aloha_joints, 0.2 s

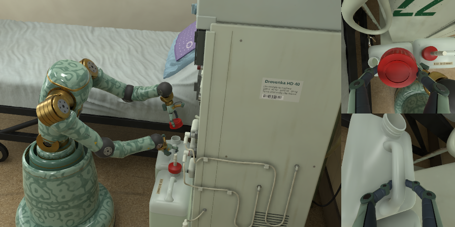R joints 50 -14 -41 51 25 -43 19, 511 171 284, 39 56 -73, 85 9 52, 12, tips 0 -10 96, 0 13 96. L joints 56 34 -28 104 42 -103 117, 513 190 447, 31 -3 -95, -9 -100 0, 50, tips 0 30 96, 0 -31 97. Torso joints 63. Camera 701 -1324 1441, -12 84 -53, 99 15 3
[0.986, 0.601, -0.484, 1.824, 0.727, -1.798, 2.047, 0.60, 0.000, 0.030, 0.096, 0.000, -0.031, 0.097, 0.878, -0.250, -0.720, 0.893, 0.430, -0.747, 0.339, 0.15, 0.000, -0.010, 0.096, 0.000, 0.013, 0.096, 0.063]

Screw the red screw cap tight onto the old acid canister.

[0.986, 0.601, -0.485, 1.823, 0.727, -1.797, 2.047, 0.42, 0.000, -0.012, 0.074, 0.000, 0.021, 0.055, 0.880, -0.251, -0.720, 0.891, 0.432, -0.748, 0.337, 0.00, 0.000, 0.015, 0.077, 0.000, -0.023, 0.067, 0.063]
